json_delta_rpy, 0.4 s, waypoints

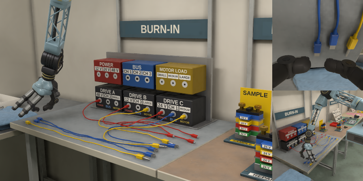R 560 332 902, -12 36 -93, -99 -12 8, 21, tips 0 -23 158, 30 123 159, 0 21 160, -30 125 156. Camera -127 -1266 1330, 62 76 -20, 77 -63 -3

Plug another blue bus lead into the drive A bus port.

{"arm": {"position": {"x": -2.7, "y": 4.5, "z": -9.2}, "rotation": {"roll": 0.0, "pitch": 0.2, "yaw": -0.1}, "grip": 0.13, "thumb": {"thumb_x": 0.0, "thumb_y": -0.7, "thumb_z": -0.3}, "index": {"index_x": 0.0, "index_y": 2.5, "index_z": -2.4}, "middle": {"middle_x": 0.0, "middle_y": -0.3, "middle_z": -0.1}, "ring": {"ring_x": 0.0, "ring_y": -0.1, "ring_z": 0.1}}}
